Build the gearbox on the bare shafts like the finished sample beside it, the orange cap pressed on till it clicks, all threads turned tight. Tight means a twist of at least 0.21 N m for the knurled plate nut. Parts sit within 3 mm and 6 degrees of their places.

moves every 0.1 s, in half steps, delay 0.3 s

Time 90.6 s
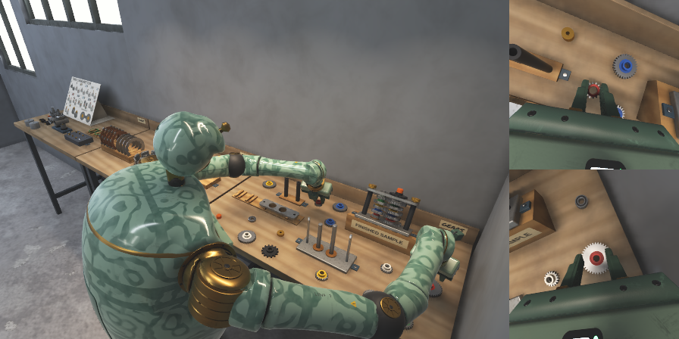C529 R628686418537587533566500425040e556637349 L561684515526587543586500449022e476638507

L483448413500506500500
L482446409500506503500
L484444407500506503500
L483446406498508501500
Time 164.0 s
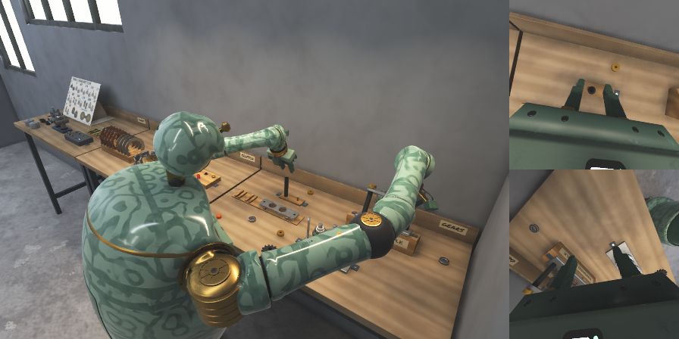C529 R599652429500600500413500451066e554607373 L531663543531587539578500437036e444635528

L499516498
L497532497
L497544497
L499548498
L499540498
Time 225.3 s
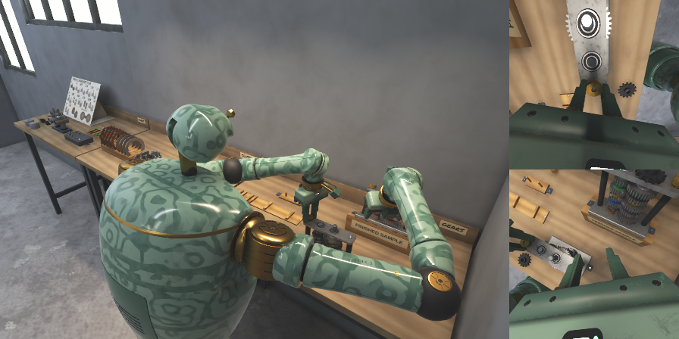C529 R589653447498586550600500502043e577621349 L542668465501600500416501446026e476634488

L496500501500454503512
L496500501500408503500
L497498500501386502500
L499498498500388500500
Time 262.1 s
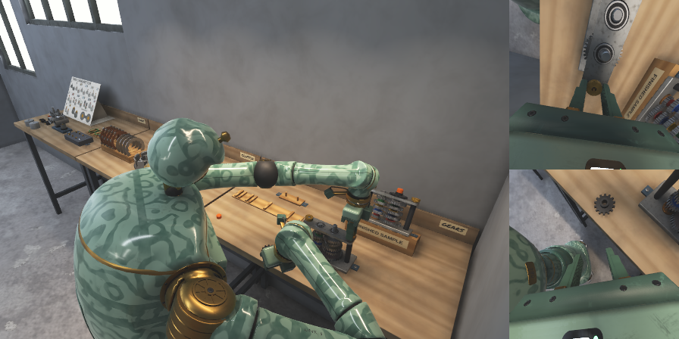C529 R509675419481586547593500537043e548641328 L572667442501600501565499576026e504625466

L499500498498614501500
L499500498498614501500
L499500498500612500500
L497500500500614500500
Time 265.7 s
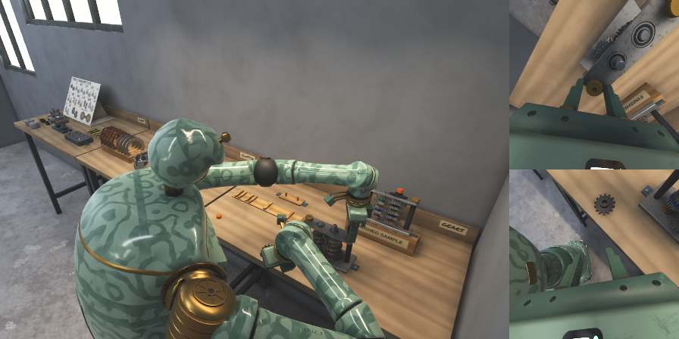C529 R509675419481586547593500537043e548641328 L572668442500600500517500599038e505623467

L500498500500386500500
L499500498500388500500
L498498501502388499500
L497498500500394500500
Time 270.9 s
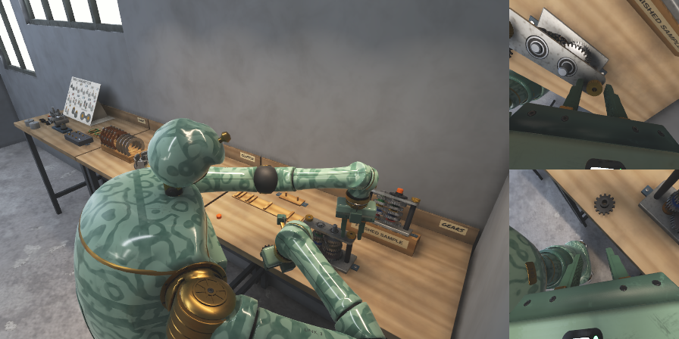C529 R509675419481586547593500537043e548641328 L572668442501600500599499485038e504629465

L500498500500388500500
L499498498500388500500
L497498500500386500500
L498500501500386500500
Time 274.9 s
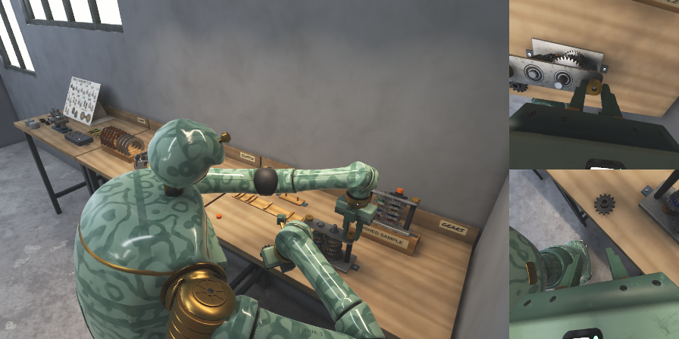C529 R509675419481586547593500537043e548641328 L572668442501600500570500429027e504630464

L500500500500614500500
L500500500500604500500
L499500498500566500500
hold
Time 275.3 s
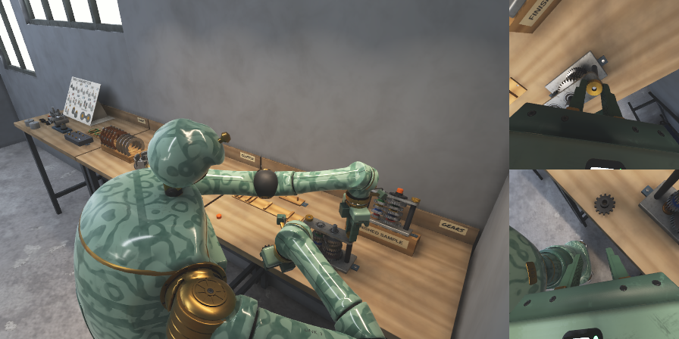C529 R509675419481586547593500537043e548641328 L572668442501600500505500400027e504632462

L499500498500504500500
hold
L499500498500492500511
L499500498500454500500
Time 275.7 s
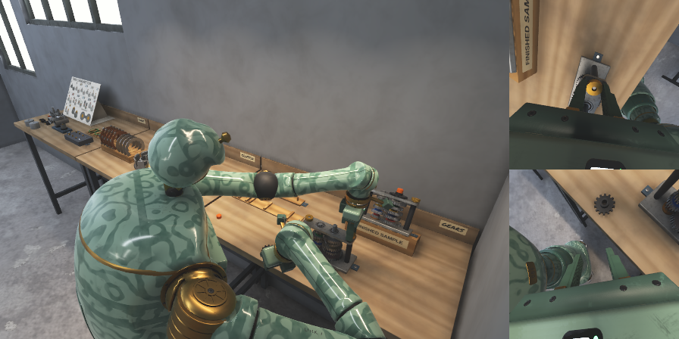C529 R509675419481586547593500537043e548641328 L572668442501600500448500415027e504633462

L500500500500412500500
L500498500500392500500
L500498500500388500500e500486510
L500500500500386500500
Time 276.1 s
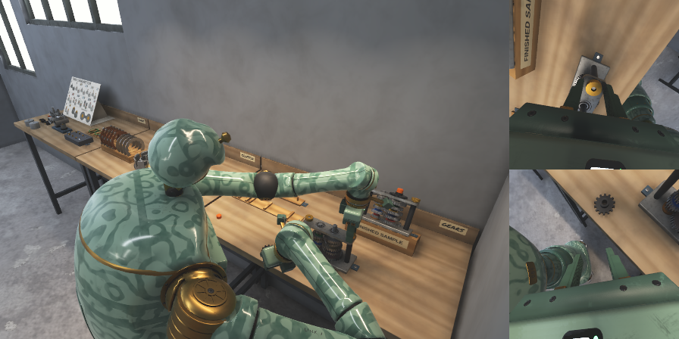C529 R509675419481586547593500537043e548641328 L572668442500600500459500409038e504633462

L498498501500388500500
L497498500500388500500
L497498500501386502500
L500500500501386502500
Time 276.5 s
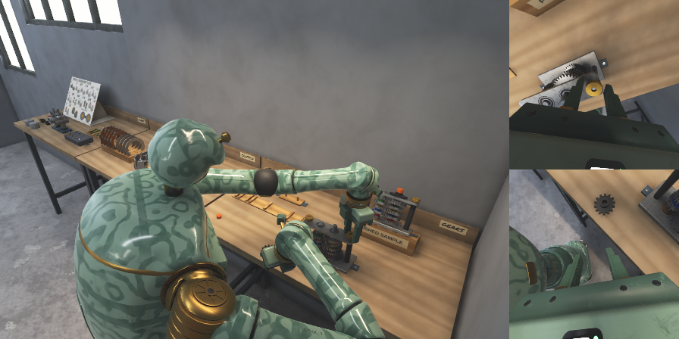C529 R509675419481586547593500537043e548641328 L572668442501600500538500407038e504631464

L500498500500388500500
L499498498500388500500
L497498500500388500500
L497500500500388500500
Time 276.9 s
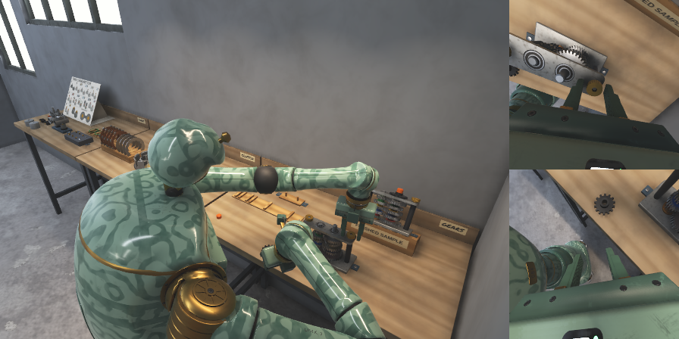C529 R509675419481586547593500537043e548641328 L572668442500600500594500465038e505629464

L500498500502388499500
L500498500500386500500
L500498500500386500500
L498500501500386500500
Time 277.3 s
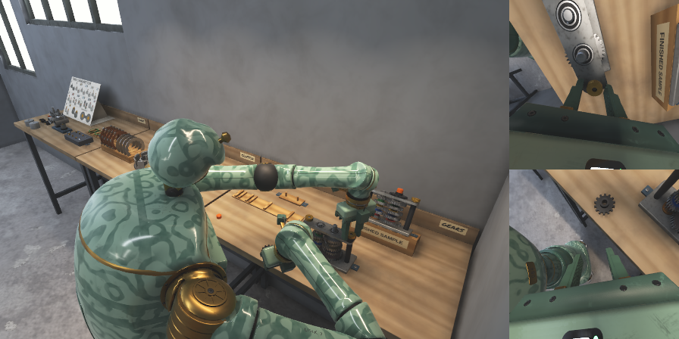C529 R509675419481586547593500537043e548641328 L572668442500600500589500545038e504627466

L497498500500386500500
L497498500500388500500
L499498498500388500500
L500500500500388500500
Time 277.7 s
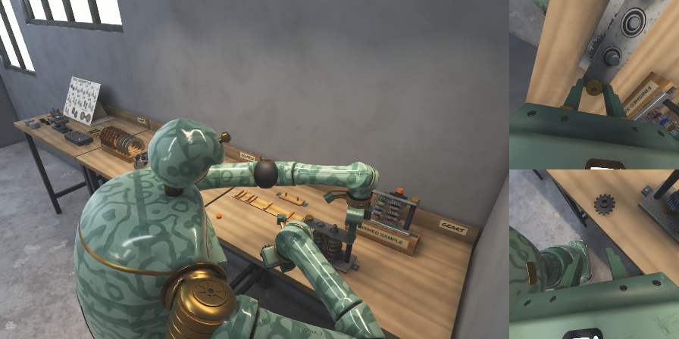C529 R509675419481586547593500537043e548641328 L572668442501600500537499593038e505624467

L500500500500388500500
L500498500500386500500
L497498500500388500500
L497498500500388500500
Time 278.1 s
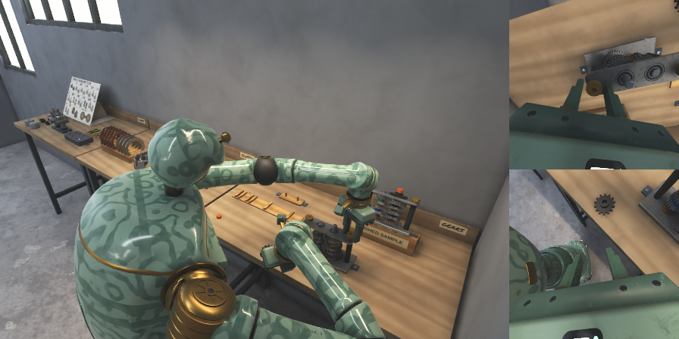C529 R509675419481586547593500537043e548641328 L572668442500600500448500585038e505622468

L500498500502396499500e498480504
L500498500500432500500
L500498500500474500500
hold
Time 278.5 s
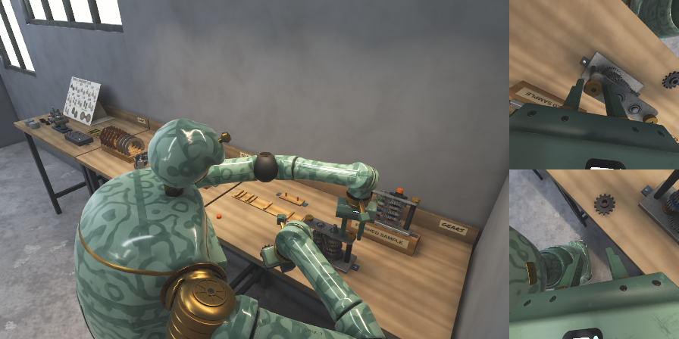C529 R509675419481586547593500537043e548641328 L572668442500600500402500520038e504619468

hold
L497500500499546498462
L497500500499592498500
L498500501500612500500
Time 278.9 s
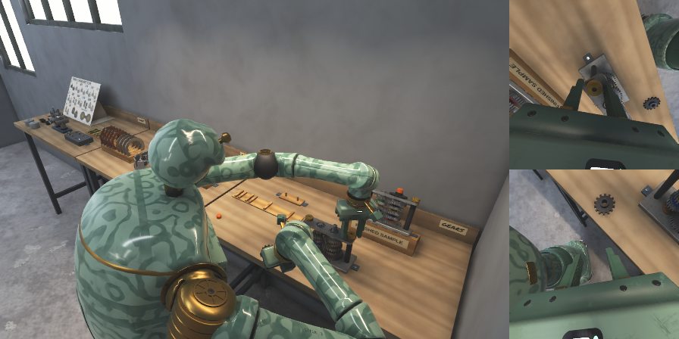C529 R509675419481586547593500537043e548641328 L572668442500600500401500489038e505617468

L498500501500614500500
L500500500500612500500
L500500500500612500500
L500500500500612500500
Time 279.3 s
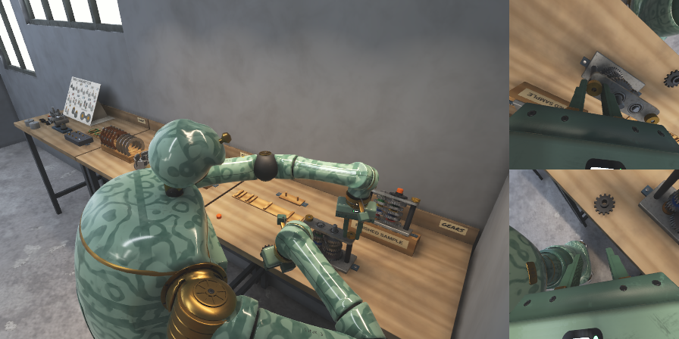C529 R509675419481586547593500537043e548641328 L572668442501600500409501541026e504619469

L500500500500612500500
L500500500500614500500
L500500500500614500500
L499500498500612500500
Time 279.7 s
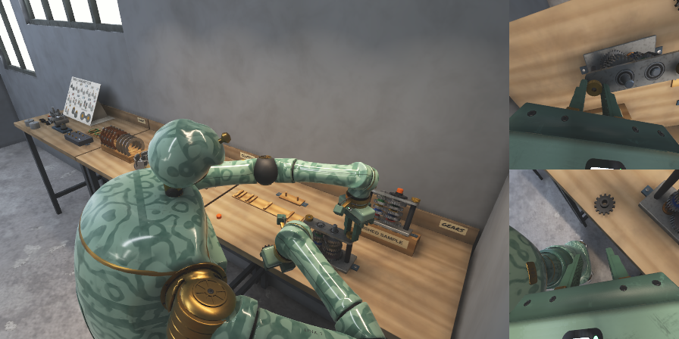C529 R509675419481586547593500537043e548641328 L572668442501600500458500591026e505623468

L499500498500612500500
L499500498500612500500
L499500498500612500500
L499500498500612500500
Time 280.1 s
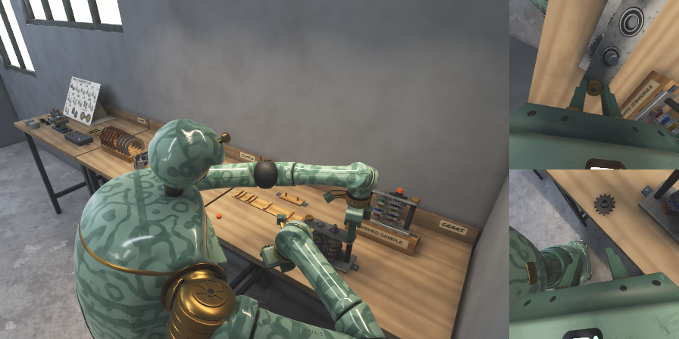C529 R509675419481586547593500537043e548641328 L572668442501600500539500592026e505625467

L499500498500612500500
L499500498500614500500
L499500498500614500500
L499500498500612500500
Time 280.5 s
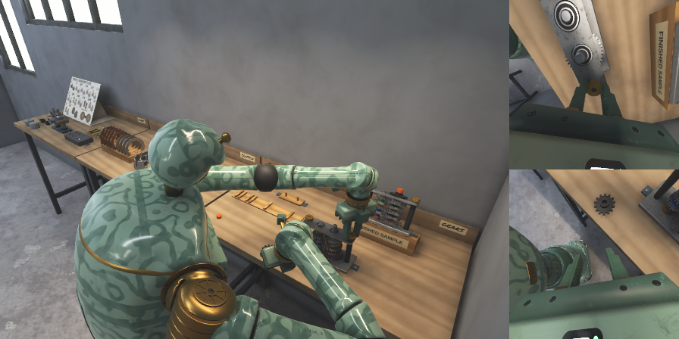C529 R509675419481586547593500537043e548641328 L572668442501600500594499534026e505628466

L499500498500612500500
L499500498500612500500
L499500498500614500500
L497500500501614502500
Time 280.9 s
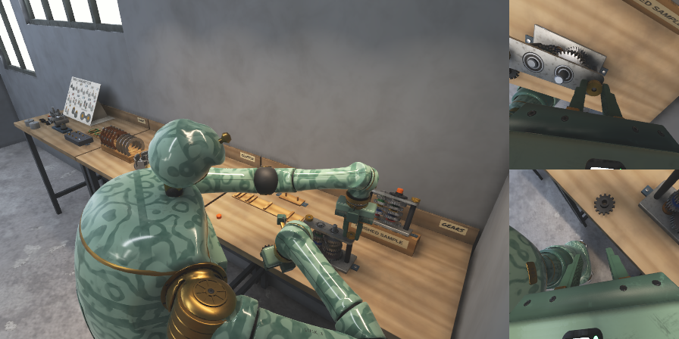C529 R509675419481586547593500537043e548641328 L572668442501600500583499444026e504630464

L497500500501614502500
L497500500500614500500
L497500500500606500500
L497500500500566500500
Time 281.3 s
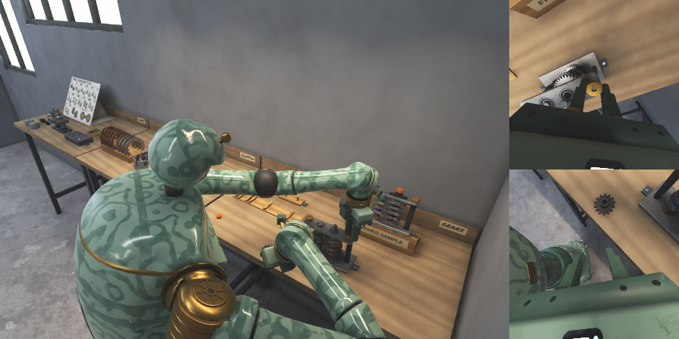C529 R509675419481586547593500537043e548641328 L572668442501600500526500403026e504632463

hold
L497500500500504500500
hold
hold
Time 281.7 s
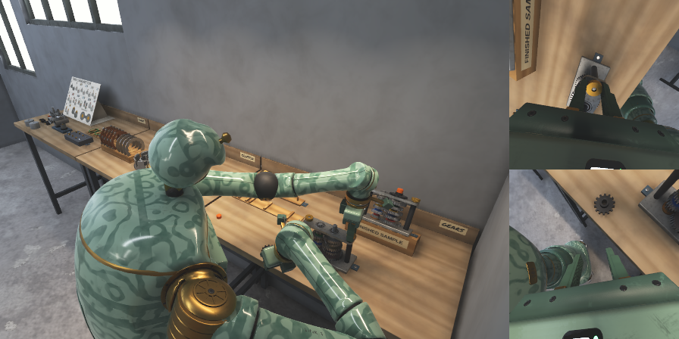C529 R509675419481586547593500537043e548641328 L572668442501600500449500414026e504633462

L497500500501452502512
L497500500501406502500
L497500500500386500500
L500498500500386500500
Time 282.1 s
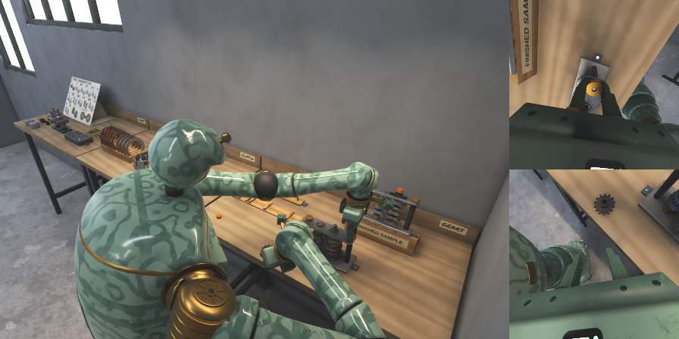C529 R509675419481586547593500537043e548641328 L572668442501600500447500415026e504633462

L500498500500388500500
L500498500502386499500
L500498500502388499500
L498498501500388500500e500484510
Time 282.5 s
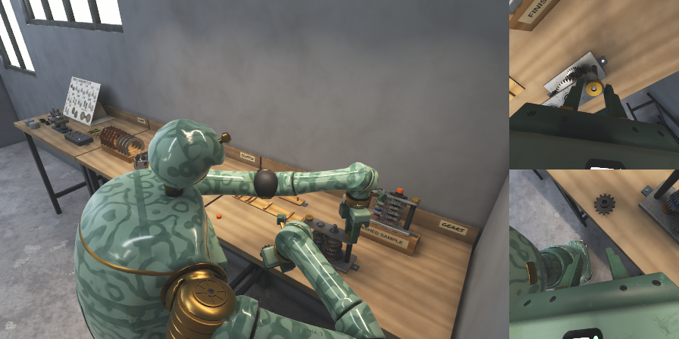C529 R509675419481586547593500537043e548641328 L572669442500600500518500402038e504632463

L497498500500388500500
L497500500500386500500
L499500498500388500500
L500498500500388500500
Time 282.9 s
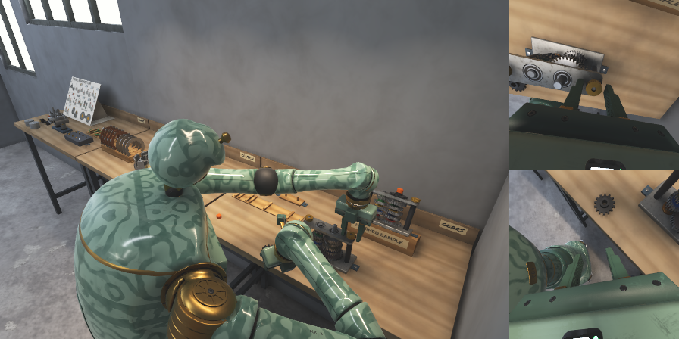C529 R509675419481586547593500537043e548641328 L572669442501600500584500446038e504630464

L500498500500388500500
L498498501500388500500
L498498501500386500500
L499498498500386500500
